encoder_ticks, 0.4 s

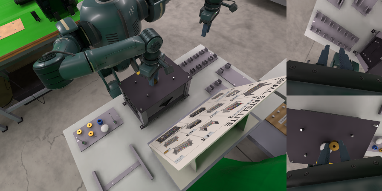R joints 113 21 -98 104 -69 86 -119, 388 -29 226, 0 -1 -100, 34 -94 0, 24. L joints 144 83 -125 125 -74 102 60, 320 352 237, 0 0 -100, 31 -95 0, 27. Torso joints 364. Base. Camera 731 -255 763, -49 23 -84, 57 81 -11
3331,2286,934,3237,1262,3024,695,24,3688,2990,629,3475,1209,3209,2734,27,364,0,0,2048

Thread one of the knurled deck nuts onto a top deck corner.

3280,2071,967,2970,1234,3057,383,0,3688,2990,630,3474,1210,3210,2734,27,364,0,0,2048
